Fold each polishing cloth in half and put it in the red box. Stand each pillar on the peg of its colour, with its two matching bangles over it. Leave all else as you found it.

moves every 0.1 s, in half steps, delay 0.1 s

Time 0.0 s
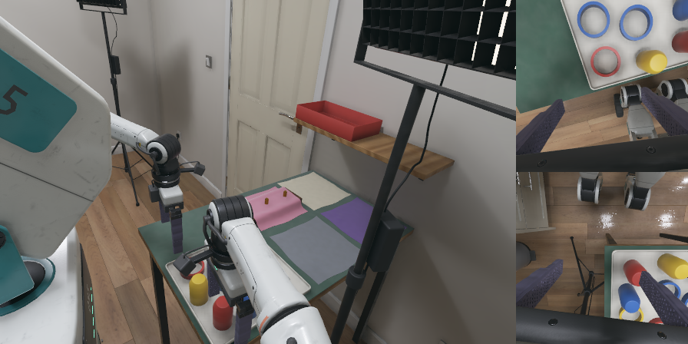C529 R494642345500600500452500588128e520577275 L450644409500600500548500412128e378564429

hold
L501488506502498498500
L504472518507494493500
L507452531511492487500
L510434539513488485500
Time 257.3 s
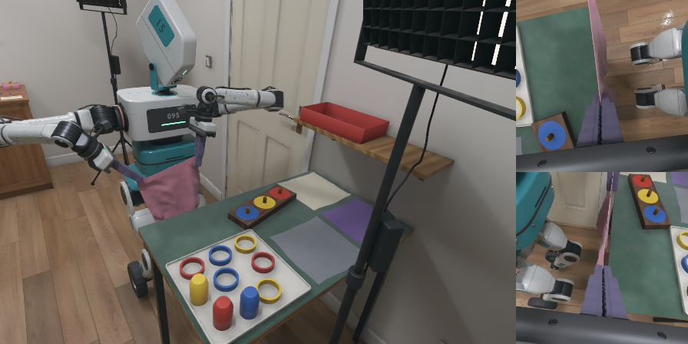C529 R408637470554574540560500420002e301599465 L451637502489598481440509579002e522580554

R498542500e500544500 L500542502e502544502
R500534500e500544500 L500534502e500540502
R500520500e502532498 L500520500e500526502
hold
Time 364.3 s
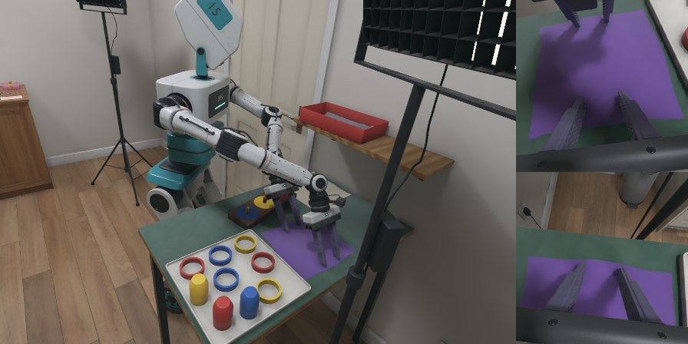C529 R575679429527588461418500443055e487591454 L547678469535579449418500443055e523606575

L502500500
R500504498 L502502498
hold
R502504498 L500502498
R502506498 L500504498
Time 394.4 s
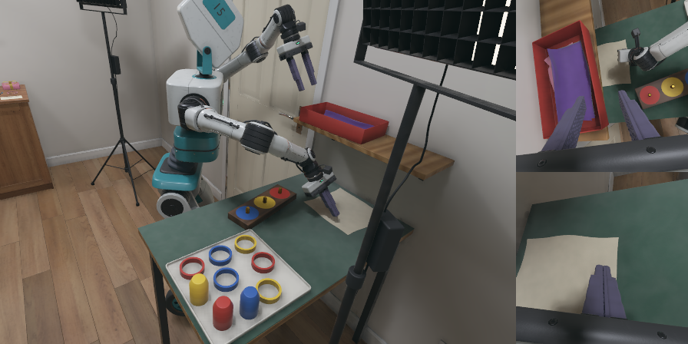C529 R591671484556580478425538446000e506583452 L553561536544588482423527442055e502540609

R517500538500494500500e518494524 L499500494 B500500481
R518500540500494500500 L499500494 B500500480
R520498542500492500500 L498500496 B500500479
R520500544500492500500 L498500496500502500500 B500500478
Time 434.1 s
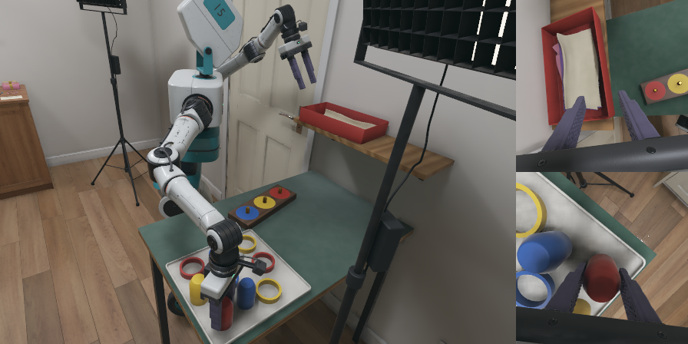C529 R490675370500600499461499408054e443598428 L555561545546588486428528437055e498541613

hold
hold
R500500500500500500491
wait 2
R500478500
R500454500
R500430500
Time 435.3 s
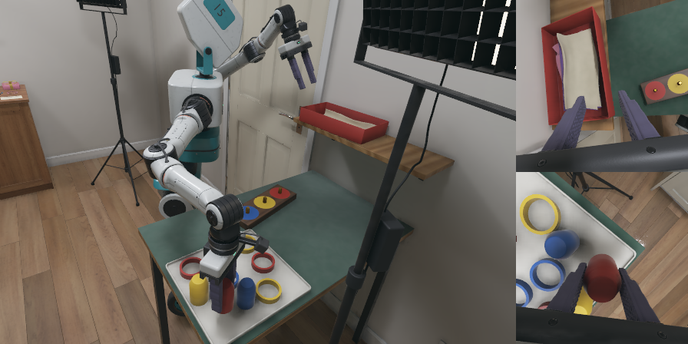C529 R491656370501600500461500408051e442594427 L555561545546588486428528437055e498541613

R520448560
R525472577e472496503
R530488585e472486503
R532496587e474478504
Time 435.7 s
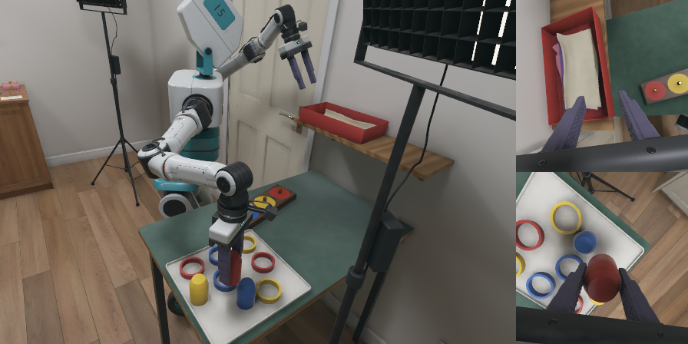C529 R495644384500600499461499408051e436593428 L555561545545588486428528437055e498541613

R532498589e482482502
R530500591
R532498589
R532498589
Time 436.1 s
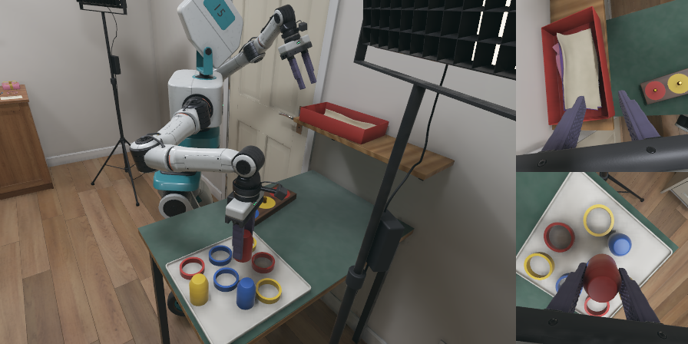C529 R501643400500600499461499408051e433590429 L555561545545588486428528437055e498541613

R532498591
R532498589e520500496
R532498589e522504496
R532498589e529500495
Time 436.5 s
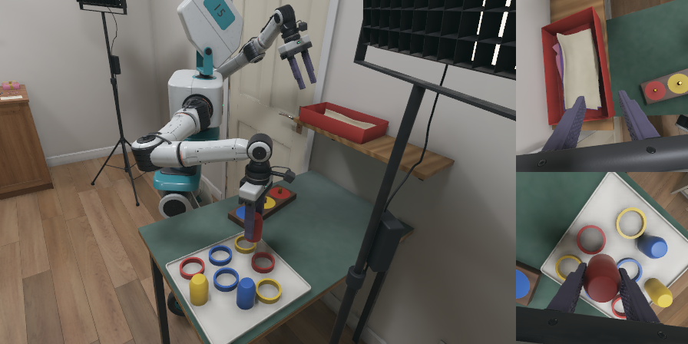C529 R509643422500600499461499408051e436590428 L555561545546588486428528437055e498541613

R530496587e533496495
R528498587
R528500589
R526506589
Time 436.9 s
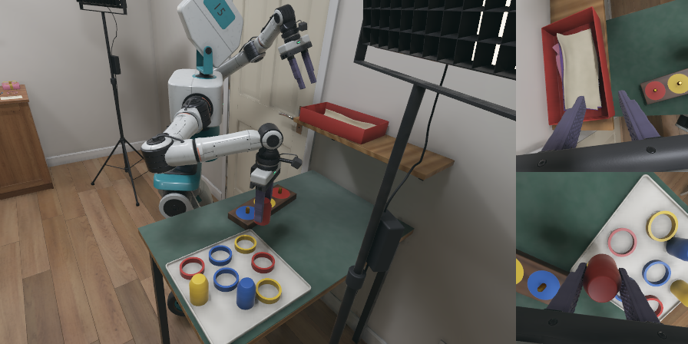C529 R516642441500600499461499408051e444589427 L555561545546588486428528437055e499541613

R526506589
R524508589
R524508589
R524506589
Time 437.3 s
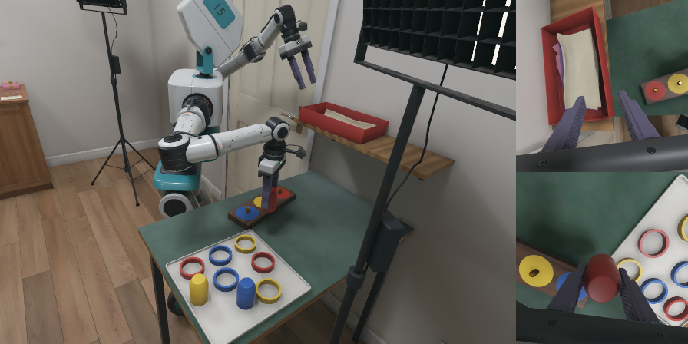C529 R520644458500600499461499408051e453587426 L555561545546588486428528437055e499541613

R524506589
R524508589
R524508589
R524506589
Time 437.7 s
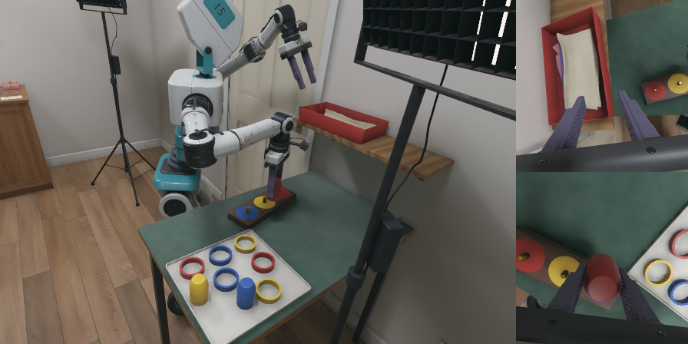C529 R526645478500600499461499408051e470584429 L555561545546588487428528437055e499541613

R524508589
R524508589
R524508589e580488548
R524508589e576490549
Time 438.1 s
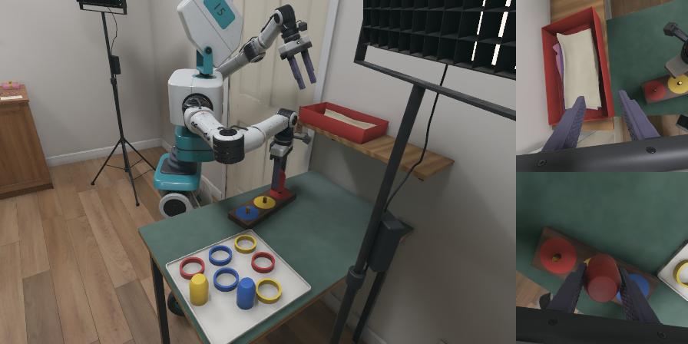C529 R531647497500600499461499408051e488583436 L555561545546588487428528437055e499541613

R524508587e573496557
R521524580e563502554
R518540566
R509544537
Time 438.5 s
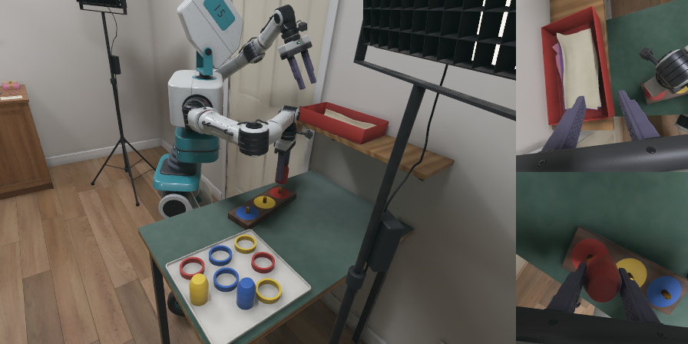C529 R537652518500600499461499408051e508583451 L555561545545588486428528437055e498541612

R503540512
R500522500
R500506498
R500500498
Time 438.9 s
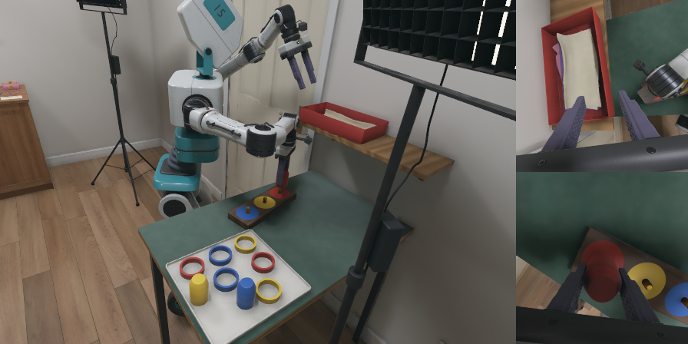C529 R537659521500600500461500408051e509585452 L555561545546588486428528437055e498541612

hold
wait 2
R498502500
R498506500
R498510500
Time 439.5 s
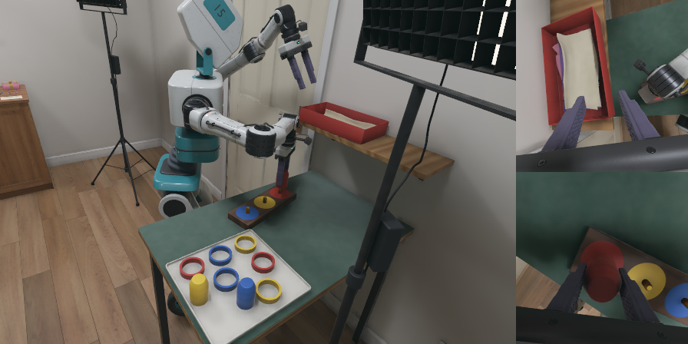C529 R537659521500600500461500408051e508586452 L555561545546588486428528437055e498541612

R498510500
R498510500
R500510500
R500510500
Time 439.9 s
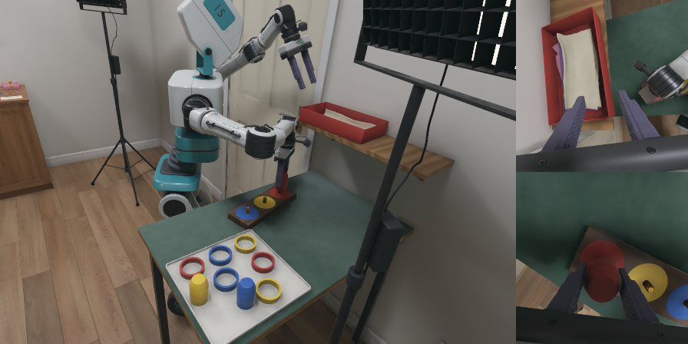C529 R537661521500600500461500408051e508586452 L555561545546588486428528437055e498541612

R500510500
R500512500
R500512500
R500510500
